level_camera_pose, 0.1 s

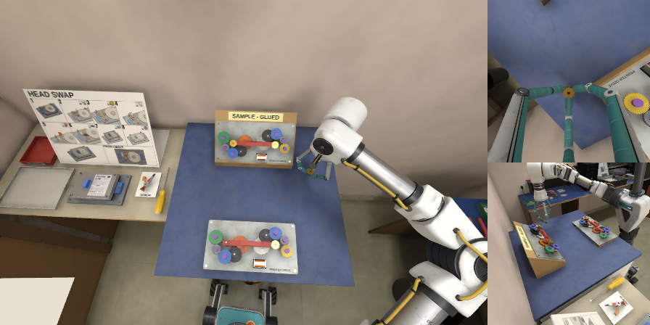R 234 675 327, 0 100 1, -37 -1 93, 19, tips 0 -16 199, 14 8 199, -14 8 199. Base. Camera 741, 0 88 47, 100 1 0
R559669332500600501463499593019t500500500i500500500m500500500 B500500500

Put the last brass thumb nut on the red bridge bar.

R547667321499600499446500584005t500513496i483490493m517490493
